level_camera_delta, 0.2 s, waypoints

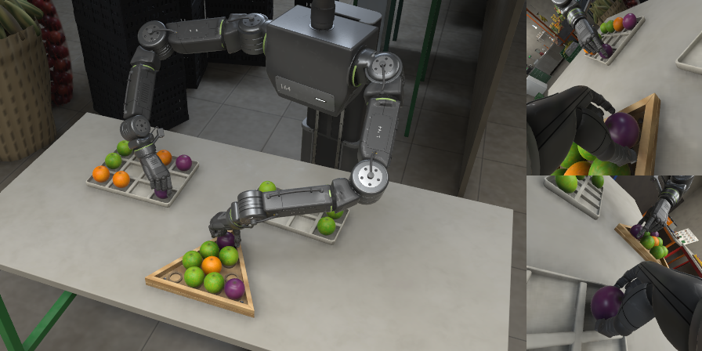R -290 1154 1324, 0 100 0, 65 -1 -76, 31, tips 13 9 105, 13 69 105, 5 36 60, -8 34 54, -18 33 48. L -88 1140 1106, 0 100 0, 82 0 -57, 42, tips 13 -2 105, 13 -75 106, 5 -37 55, -9 -36 48, -18 -35 44. Base. Camera 1191, 1 64 77, 100 -1 0

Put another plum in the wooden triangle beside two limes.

R500501500500500500484t500514499i500488499m500500497r500500499l501500499 L507473501500500500506t500503500i500496500m500500505r500501504l501501503 B500500500
